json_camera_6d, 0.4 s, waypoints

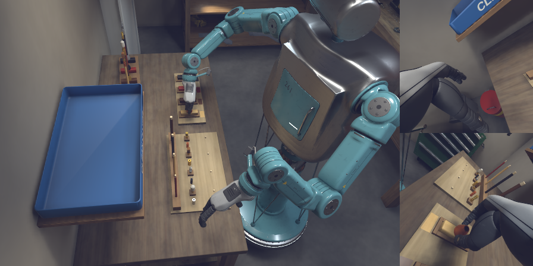R -48 -110 1446, -9 64 76, -7 76 -64, 14, tips 15 25 124, 15 62 125, 7 45 63. L 60 222 871, -4 63 77, 90 -31 30, 96, tips 15 12 123, 21 -106 124, 4 -106 125. Base. Camera 1104, 4 -63 -77
{"right": {"position": [-0.048, -0.110, 1.446], "rotation": [0.994, 0.109, 0.027, -0.066, 0.761, -0.645], "gripper": 0.014, "thumb": [0.015, 0.025, 0.124], "index": [0.015, 0.062, 0.125], "middle": [0.007, 0.045, 0.063]}, "left": {"position": [0.060, 0.222, 0.871], "rotation": [-0.425, -0.709, 0.563, 0.904, -0.308, 0.295], "gripper": 0.096, "thumb": [0.015, 0.012, 0.123], "index": [0.021, -0.106, 0.124], "middle": [0.004, -0.106, 0.125]}, "base": [0.000, 0.000, 0.000]}

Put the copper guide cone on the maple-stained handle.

{"right": {"position": [-0.049, -0.108, 1.448], "rotation": [0.994, 0.110, 0.028, -0.066, 0.762, -0.644], "gripper": 0.013, "thumb": [0.015, 0.024, 0.124], "index": [0.015, 0.063, 0.125], "middle": [0.007, 0.045, 0.063]}, "left": {"position": [0.060, 0.222, 0.871], "rotation": [-0.425, -0.709, 0.563, 0.904, -0.308, 0.295], "gripper": 0.096, "thumb": [0.015, 0.012, 0.123], "index": [0.021, -0.106, 0.124], "middle": [0.004, -0.106, 0.125]}, "base": [0.000, 0.000, 0.000]}
